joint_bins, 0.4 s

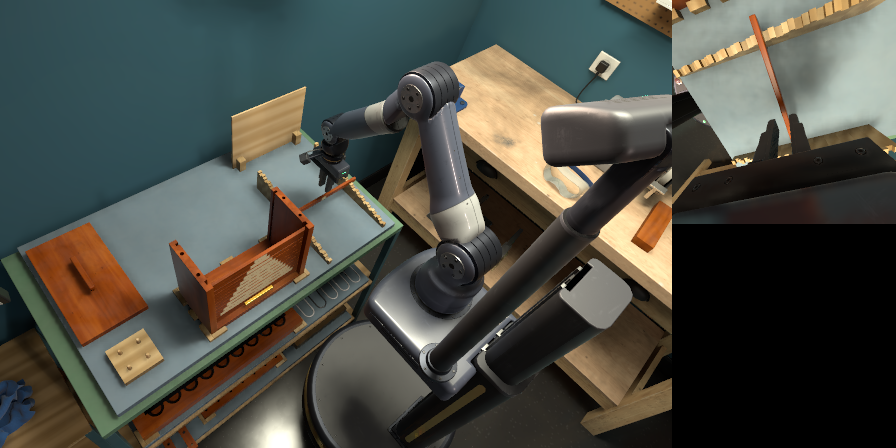R joints 1 48 89 0 43 -92, 519 -8 130, -1 0 -100, 100 2 -1, 18. Torso joints 580. Base. Camera -63 687 1146, 36 -49 -79, -65 -74 17

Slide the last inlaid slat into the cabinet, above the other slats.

129 136 128 129 120 126 42 128 128 128 128
